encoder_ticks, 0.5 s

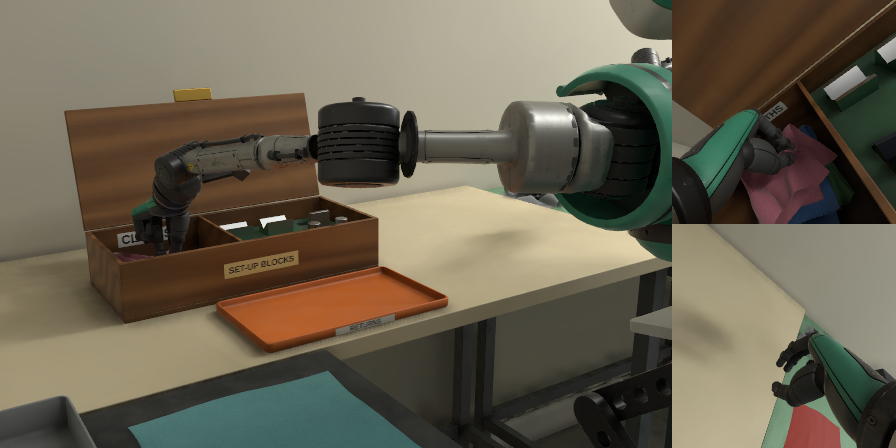R joints 94 77 -74 128 67 -75 53, 485 -249 132, 0 1 -100, 100 0 0, 22, tips 15 28 124, 23 66 125, 6 65 125, -10 40 66, -22 39 60. L joints 109 67 -115 56 117 -36 -21, 638 565 47, 13 0 -99, -99 -1 -13, 0, tips 14 -35 126, 23 -49 125, 5 -51 127, -9 -40 59, -21 -40 54. Torso joints 201. Base. Camera -514 946 434, 82 -50 -27, -52 -85 -1
3117,2924,1210,3504,2805,1193,2647,22,15,28,124,23,66,125,6,65,125,-10,40,66,-22,39,60,3293,2805,739,2682,3382,1640,1811,0,14,-35,126,23,-49,125,5,-51,127,-9,-40,59,-21,-40,54,201,0,0,2048

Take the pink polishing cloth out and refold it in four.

3117,2924,1210,3503,2805,1193,2647,22,15,28,124,23,66,125,6,65,125,-10,41,65,-21,39,59,3338,2817,749,2695,3342,1595,1837,0,17,-57,118,22,-44,123,5,-40,121,-10,-41,57,-21,-41,51,201,0,0,2048
